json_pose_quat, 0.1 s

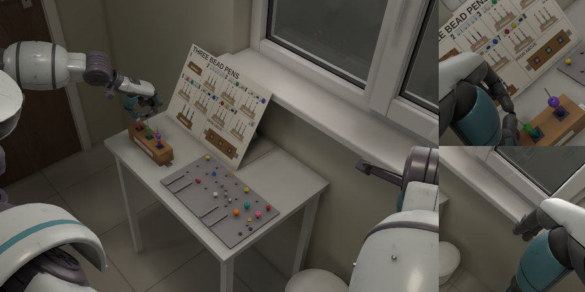R 594 -582 1175, -1 0 -100, 100 0 -1, 119, tips 21 -14 152, 30 130 154, 6 130 155. L 757 327 870, 5 -2 -100, -92 39 -6, 0, tips 24 -45 133, 27 -71 136, 9 -56 79. Base. Camera -16 -640 1823, 57 47 -67, 64 -77 0
{"right": {"position": [0.594, -0.582, 1.175], "rotation": [0.003, -0.707, -0.707, 0.003], "gripper": 0.119, "thumb": [0.021, -0.014, 0.152], "index": [0.030, 0.130, 0.154], "middle": [0.006, 0.130, 0.155]}, "left": {"position": [0.757, 0.327, 0.870], "rotation": [0.016, -0.553, 0.833, -0.024], "gripper": 0.000, "thumb": [0.024, -0.045, 0.133], "index": [0.027, -0.071, 0.136], "middle": [0.009, -0.056, 0.079]}, "base": [0.000, 0.000, 0.000]}

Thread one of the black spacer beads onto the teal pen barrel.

{"left": {"position": [0.757, 0.327, 0.866], "thumb": [0.025, -0.049, 0.131], "index": [0.028, -0.067, 0.134]}}
